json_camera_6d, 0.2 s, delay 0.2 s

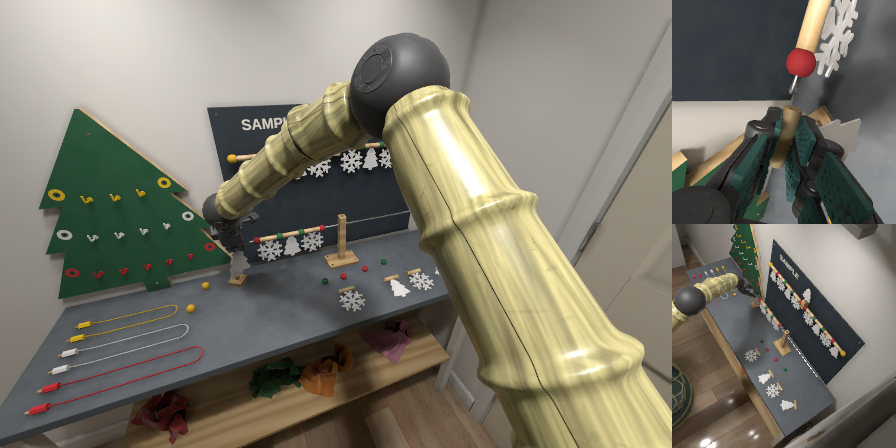R -320 64 827, -21 42 89, 28 89 -35, 15. Base. Head -6 30. Camera 653, 0 -86 -50
{"arm": {"position": [-0.320, 0.064, 0.827], "rotation": [0.938, -0.173, 0.300, 0.278, 0.893, -0.355], "gripper": 0.015}, "base": [0.000, 0.000, 0.000], "head": [-0.104, 0.526]}

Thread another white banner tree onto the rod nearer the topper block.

{"arm": {"position": [-0.321, 0.060, 0.831], "rotation": [0.938, -0.174, 0.301, 0.278, 0.895, -0.349], "gripper": 0.009}, "base": [0.000, 0.000, 0.000], "head": [-0.106, 0.526]}
